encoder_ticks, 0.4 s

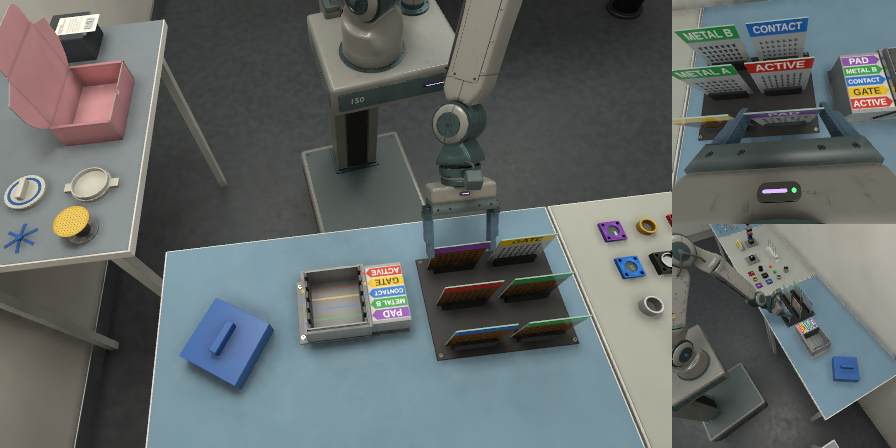R joints -34 37 -36 123 156 19 44, 623 8 93, 68 -9 -73, -12 -99 1, 101. Torso joints 551. Camera 889 -252 777, -48 7 -88, 23 97 -5
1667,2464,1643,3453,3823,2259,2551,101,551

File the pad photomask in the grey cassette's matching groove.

1659,2366,1631,3440,3666,2165,2663,88,551
